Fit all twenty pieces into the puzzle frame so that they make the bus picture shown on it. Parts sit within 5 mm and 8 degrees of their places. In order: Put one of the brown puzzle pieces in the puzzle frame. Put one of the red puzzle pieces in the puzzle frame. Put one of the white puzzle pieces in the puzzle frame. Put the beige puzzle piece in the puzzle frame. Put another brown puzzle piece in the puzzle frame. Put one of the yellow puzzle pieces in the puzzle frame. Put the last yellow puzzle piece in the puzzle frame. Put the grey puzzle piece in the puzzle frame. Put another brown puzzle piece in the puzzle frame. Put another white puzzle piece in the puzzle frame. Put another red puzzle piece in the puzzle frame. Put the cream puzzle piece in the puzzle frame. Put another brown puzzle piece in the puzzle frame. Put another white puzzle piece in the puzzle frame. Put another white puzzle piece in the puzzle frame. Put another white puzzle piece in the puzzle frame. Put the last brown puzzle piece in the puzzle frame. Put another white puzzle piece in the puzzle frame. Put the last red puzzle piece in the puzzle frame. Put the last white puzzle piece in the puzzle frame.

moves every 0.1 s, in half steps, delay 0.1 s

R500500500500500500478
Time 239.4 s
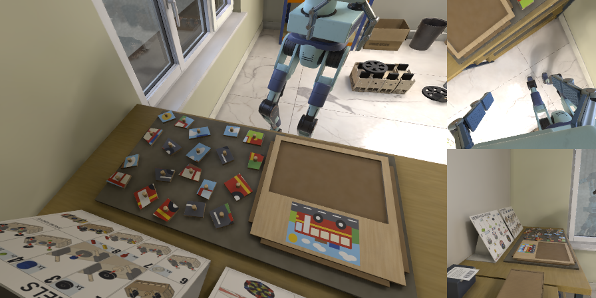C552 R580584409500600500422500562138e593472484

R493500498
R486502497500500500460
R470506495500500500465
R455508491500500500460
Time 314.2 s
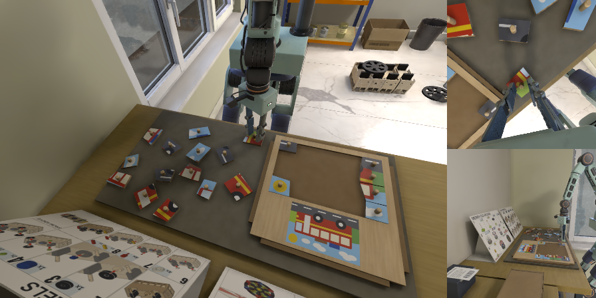C552 R517634367500600500437500577031e523482399

hold
R500500500
hold
hold
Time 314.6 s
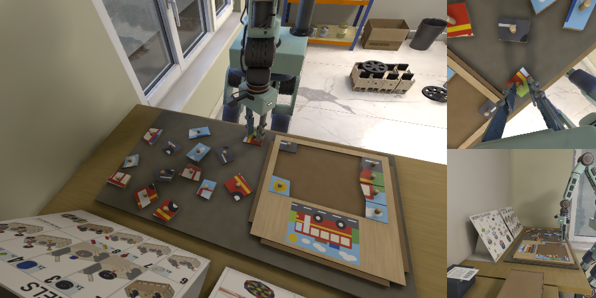C552 R517634367500600500437500577025e523482399

hold
hold
hold
hold
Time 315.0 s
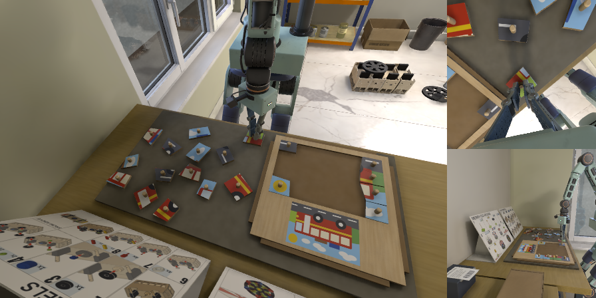C552 R517634367500600500437500577011e523482399

hold
R500488500
R500474500
R502466499500494500500
R505464496500486500500
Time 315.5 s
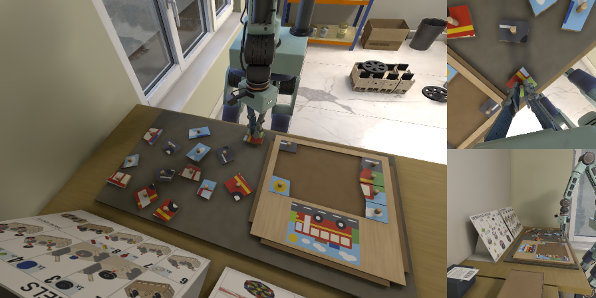C552 R517630367500600500436500577011e524479403

R506466490500476500500
R509472487500468500500
R514480482500464500500
R517486481500464500500
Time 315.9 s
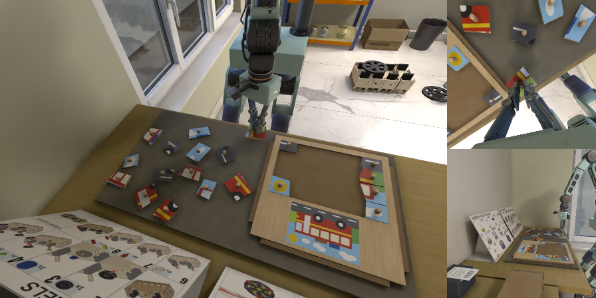C552 R519623365500600500422500563011e524477408

R518494478500466500500
R518500478500466500500
R520500477500464500500
R521500479500464500500
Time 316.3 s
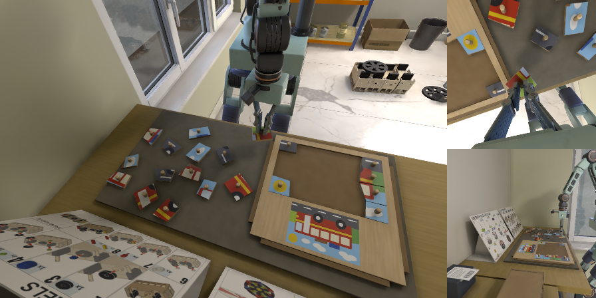C552 R523622360500600500408500539011e524478406

R520500477500466500500
R518500478500466500500
R518500478497464499500
R518500478497464499500
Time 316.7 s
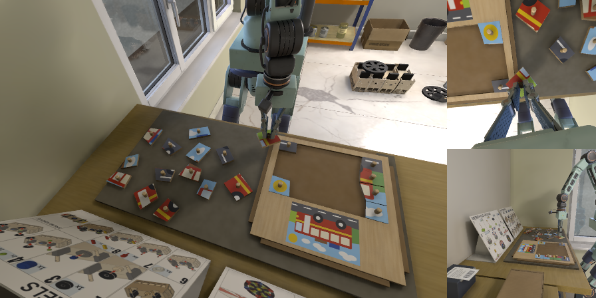C552 R527622355500600500401500513011e524479403

R520500477500466500500
R520500477500466500500
R520500477500464500500
R518500478500464500500
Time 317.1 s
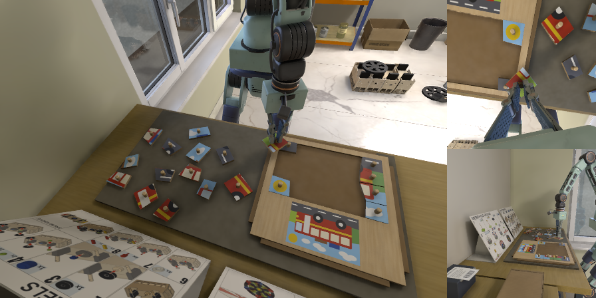C552 R531622350500600499401500486011e524481400

R518500478500466500500
R518500478500466500500
R518504478500466500500
R517510481498464501500
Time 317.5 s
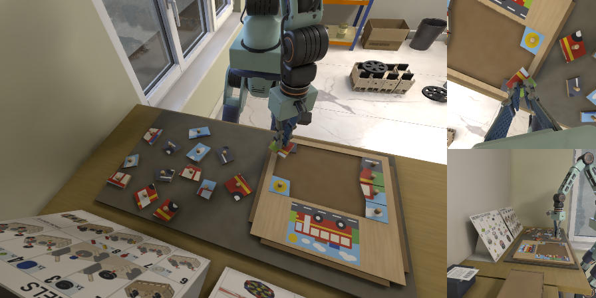C552 R535622345500600500408500460011e523483397

R516516483497464499500
R511520486499468498500
R508522489500474500500
R505522493500482500500
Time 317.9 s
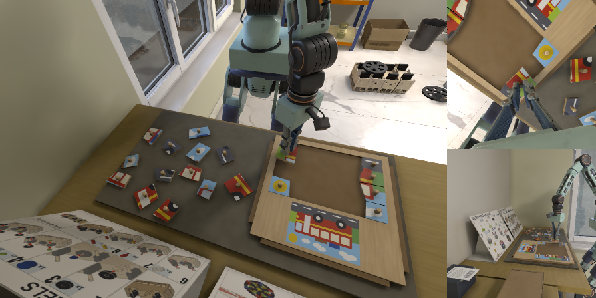C552 R539626341500600500423500436011e522487392

R504518498
R500512500
R498508501
hold
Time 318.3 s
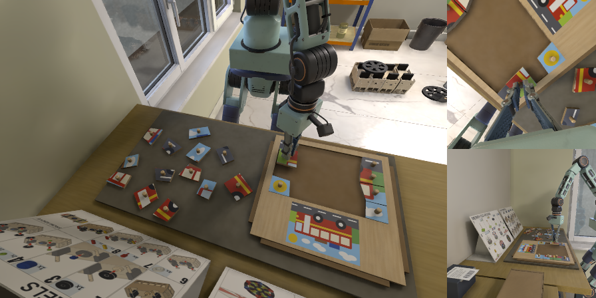C552 R539629341500600499425500434011e522489390

R500500500
hold
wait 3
R501500502500498500500
R501502502
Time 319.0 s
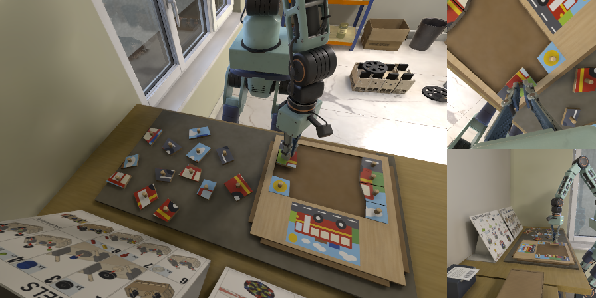C552 R539630341500600500426500433011e522489390

R501506502
R501510502
R499510503
R499508503
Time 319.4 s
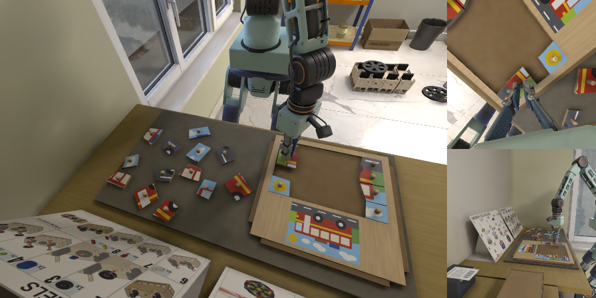C552 R539631341500600500426500433011e522489389

R499506503
R498504505
R498502505500500500520
hold
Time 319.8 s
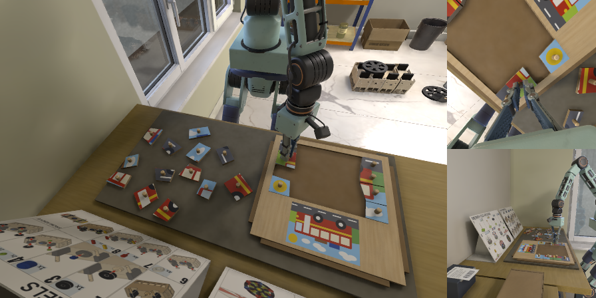C552 R539632342500600499426500433019e522489388

R501500497
hold
hold
hold
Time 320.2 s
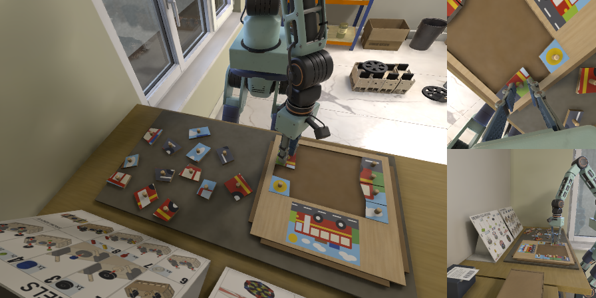C552 R539632342500600499426500433031e522490388

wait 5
R500488500
R498478501
R490470498500506500500
R481468493500514500500
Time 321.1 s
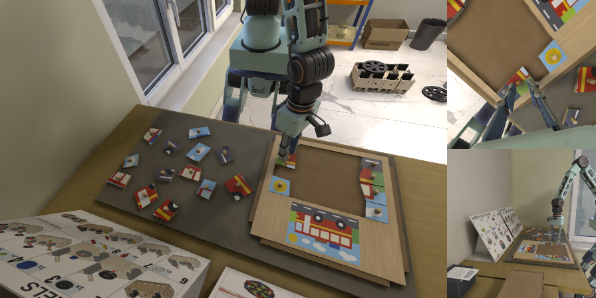C552 R538629342500600499425500433031e521487391

R467472487500526500500
R452478483500534500500
R436484478500538500500
R424488472500538500500
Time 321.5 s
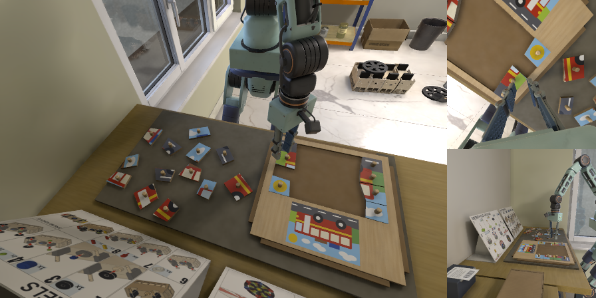C552 R530623339500600499413500451031e518486394

R415494472500538500500
R415500470500536500500
R410502470500536500500
R409500468500538500500
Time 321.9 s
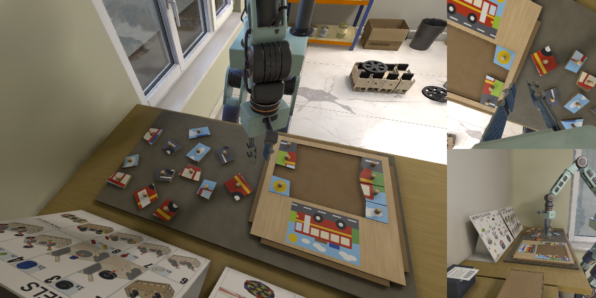C552 R509622331500600499402500481031e512489392

R412500469500538500500
R412500469500538500500
R415502470500538500500
R420502472498538501500
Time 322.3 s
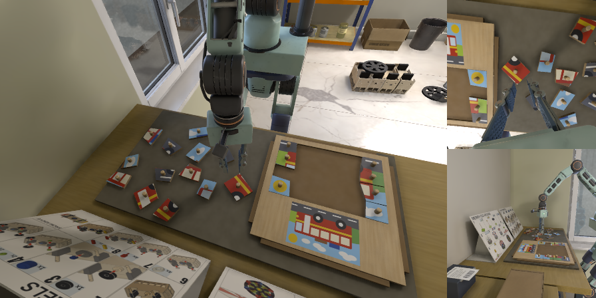C552 R492622326501600500400501507031e505494388

R433504477498538501500
R447508481500536500500
R463512487500528500500
R476514492499518503500
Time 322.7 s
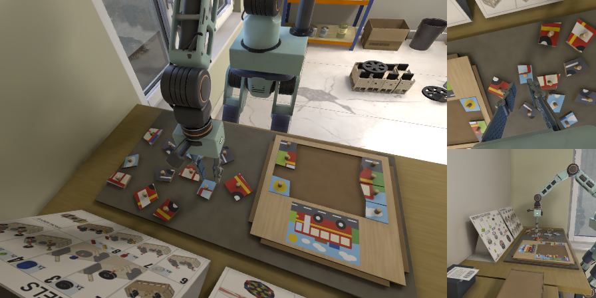C552 R478624321501600500406501534031e501499385

R488510494
R496504497
R500502500500500500500
hold
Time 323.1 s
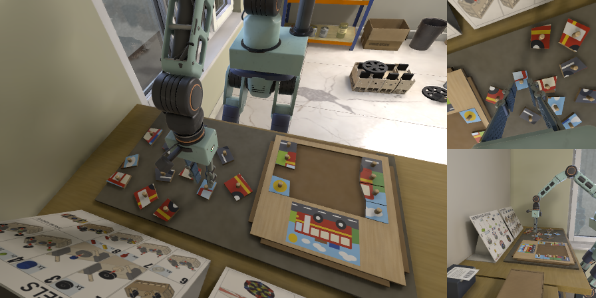C552 R476625320500600499408500539031e500500384

hold
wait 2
R501514502
R501526502
R500532500
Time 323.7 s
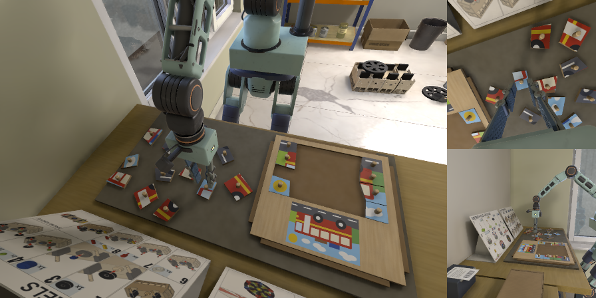C552 R476628320500600499408501539031e500502383

R499530498
R500524500
R500514500
hold
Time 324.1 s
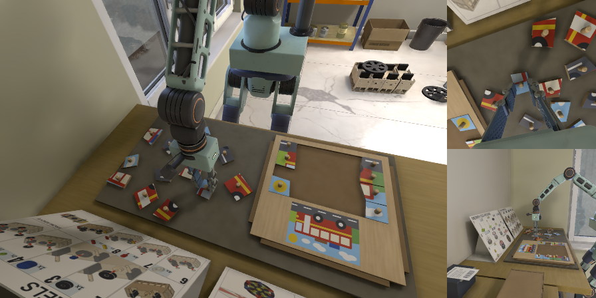C552 R476633320500600499408501539031e499504381

hold
R500500500500500500469
hold
hold
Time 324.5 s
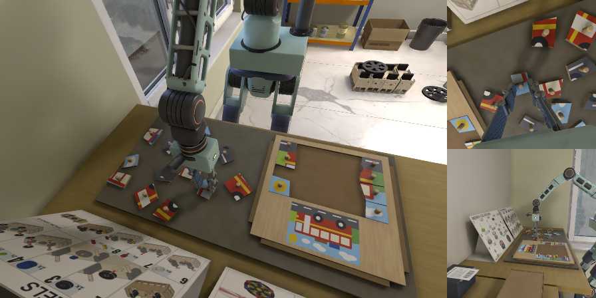C552 R476634320500600499408501539025e499504381

hold
hold
hold
hold
